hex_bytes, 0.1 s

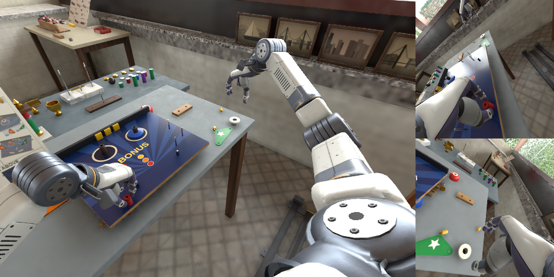R 117 396 730, 0 100 0, -60 0 80, 72, tips 15 4 124, 23 89 125, 6 93 125, -10 40 66, -22 39 60. L -212 466 309, 0 100 1, -40 1 -92, 6, tips 17 -32 124, 16 -61 126, 7 -45 63, -10 -43 56, -22 -41 51. Base. Head -39 40. Camera 1334, 0 65 76, 100 0 0

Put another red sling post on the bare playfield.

8017FC8DD8008008006AA8007EF7FF8008167FE8007DB80080080080080080080080280078A800800800D8B7F38308007F87CB80280080D83480281D8367F77F5811800800800800800
